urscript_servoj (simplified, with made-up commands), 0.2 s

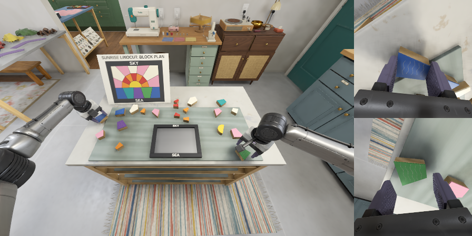R joints 83 64 -90 114 85 -85 103, 463 -324 808, 0 1 -100, 80 61 0, 66. L joints 78 46 -82 51 91 -73 -124, 676 456 775, 19 -15 -97, 76 -60 24, 52. Torso joints 255. Base. Head 0 52. Camera 235 0 1318, 62 0 -78, 0 -100 0
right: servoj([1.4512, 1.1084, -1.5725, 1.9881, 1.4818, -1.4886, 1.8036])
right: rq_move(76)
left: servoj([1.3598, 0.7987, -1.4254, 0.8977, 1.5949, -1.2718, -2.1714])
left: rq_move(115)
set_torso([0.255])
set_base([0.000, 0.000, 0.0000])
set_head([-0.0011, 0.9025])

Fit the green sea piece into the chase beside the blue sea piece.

left: servoj([1.3695, 0.8044, -1.4226, 0.9079, 1.5927, -1.2840, -2.1653])
left: rq_move(130)
